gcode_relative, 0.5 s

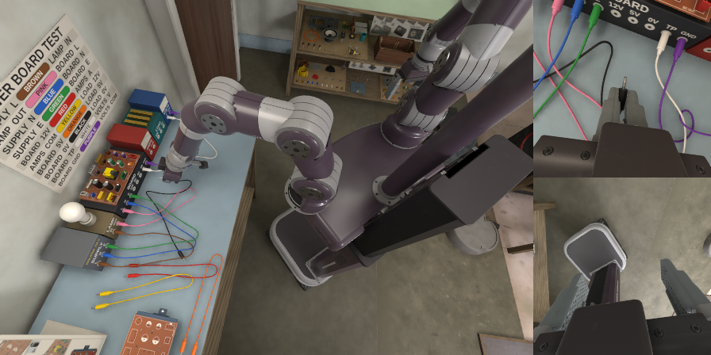R 189 -354 225, 0 0 -100, -35 -94 0, 94. L 418 504 80, 28 41 -87, 82 -57 -1, 11. Base. Camera -81 448 872, 35 -27 -90, -56 -83 4

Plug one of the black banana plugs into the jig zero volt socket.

T1 G91 G1 X0.6 Y0.8 Z0.2
T2 G91 G1 X54.9 Y50.0 Z-26.0 A0.0 B0.1 C-9.5 S0.0
